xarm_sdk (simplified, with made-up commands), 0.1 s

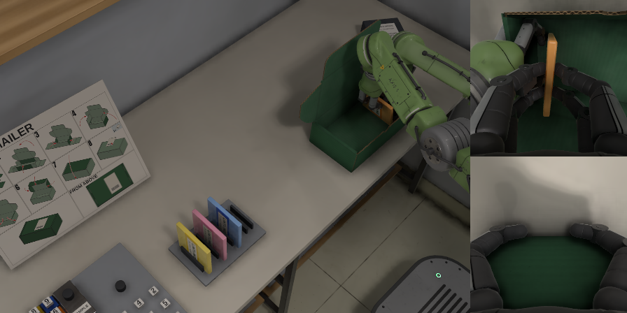R 529 -124 0, 1 2 -100, -100 -3 -1, 48, tips 19 -32 131, 18 32 131, -18 32 130, -18 -33 131. L 530 -56 102, 1 -34 -94, -1 94 -34, 5, tips 18 12 146, 18 -10 147, -18 -11 146, -18 10 147. Base. Camera 23 961 1237, 44 -41 -80, -68 -73 0
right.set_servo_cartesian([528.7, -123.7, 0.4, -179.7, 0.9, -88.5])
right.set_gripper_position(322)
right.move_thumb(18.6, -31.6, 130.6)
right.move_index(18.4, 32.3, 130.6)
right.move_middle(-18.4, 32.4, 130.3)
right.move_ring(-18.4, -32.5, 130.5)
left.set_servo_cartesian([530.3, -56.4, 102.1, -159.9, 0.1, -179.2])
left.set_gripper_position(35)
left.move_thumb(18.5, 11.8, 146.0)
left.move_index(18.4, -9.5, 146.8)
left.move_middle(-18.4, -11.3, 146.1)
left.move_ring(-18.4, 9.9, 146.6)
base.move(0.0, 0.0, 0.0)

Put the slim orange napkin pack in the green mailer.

right.set_servo_cartesian([526.0, -124.1, -12.9, -180.1, 0.1, -88.8])
right.set_gripper_position(325)
right.move_thumb(18.5, -32.5, 131.2)
right.move_index(18.4, 32.8, 131.0)
right.move_middle(-18.4, 32.8, 135.3)
right.move_ring(-18.4, -37.5, 134.5)
left.set_servo_cartesian([532.0, -50.9, 96.7, -159.9, -0.1, -179.2])
left.set_gripper_position(0)
left.move_thumb(18.5, 10.8, 146.0)
left.move_index(18.4, -8.5, 146.8)
left.move_middle(-18.4, -10.3, 146.1)
left.move_ring(-18.4, 8.9, 146.6)
